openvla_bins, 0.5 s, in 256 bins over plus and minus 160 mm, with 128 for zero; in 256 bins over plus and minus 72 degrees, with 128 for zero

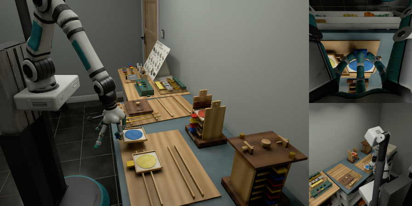R -166 149 1009, 16 87 46, 63 -45 64, 89, tips 0 -124 123, 114 -37 127, 15 16 147, 6 -8 132, -20 -9 146. Base. Camera 647, -1 -90 -44

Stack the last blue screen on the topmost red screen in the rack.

190 96 122 128 127 128 118 128 128 128 128 128 128 128 128 128 128 128 128 128 128 128 128 128 128
